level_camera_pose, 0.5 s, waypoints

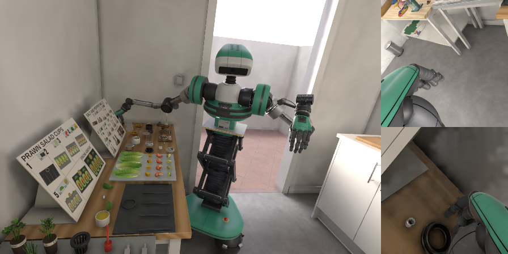R -548 585 1555, 0 100 0, -94 0 -35, 47, tips 15 5 125, 15 89 126, 6 44 74, -10 40 66, -22 39 59. L 497 333 837, 0 100 0, 38 0 92, 96, tips 15 12 123, 21 -106 124, 4 -106 125, -13 -107 122, -28 -104 102. Base. Camera 1397, 3 33 94, 100 -10 0
R363646639500600500406500465047t500500500i500500500m500500500r500500500l500500500 L624583459500600500538500592096t500500500i500500500m500500500r500500500l500500500 B500500500

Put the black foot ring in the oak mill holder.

R363649639m500500499r500500499l500500499
